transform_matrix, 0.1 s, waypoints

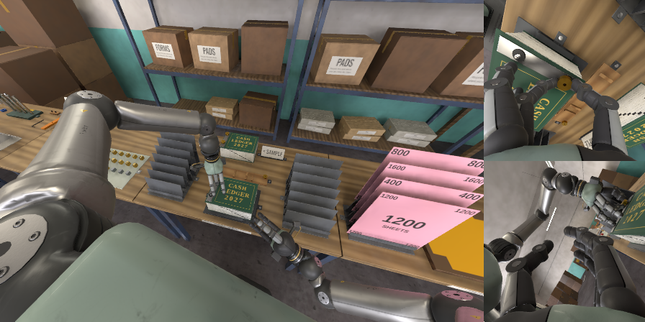R 344 70 192, 14 90 41, 42 32 -85, 32, tips 0 -27 146, 23 9 146, 0 23 147, -23 23 147. L 487 330 113, 0 0 -100, 79 62 0, 18, tips 0 19 144, 23 -78 145, 0 -17 146, -23 -79 145. Base. Camera 127 34 750, 60 27 -75, 41 -91 0
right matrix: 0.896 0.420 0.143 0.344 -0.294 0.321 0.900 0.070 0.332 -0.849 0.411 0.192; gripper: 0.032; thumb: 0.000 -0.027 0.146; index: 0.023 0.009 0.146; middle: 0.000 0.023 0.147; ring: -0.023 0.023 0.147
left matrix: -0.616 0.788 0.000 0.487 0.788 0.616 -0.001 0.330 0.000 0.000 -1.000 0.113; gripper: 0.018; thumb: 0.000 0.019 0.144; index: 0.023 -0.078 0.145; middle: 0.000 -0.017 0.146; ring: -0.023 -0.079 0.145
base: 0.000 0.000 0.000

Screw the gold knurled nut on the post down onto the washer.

right middle: 0.000 0.023 0.146
left matrix: -0.617 0.787 0.000 0.487 0.787 0.617 0.000 0.331 0.000 0.000 -1.000 0.113; gripper: 0.004; thumb: 0.000 0.008 0.140; middle: 0.000 0.001 0.139; ring: -0.023 -0.078 0.145
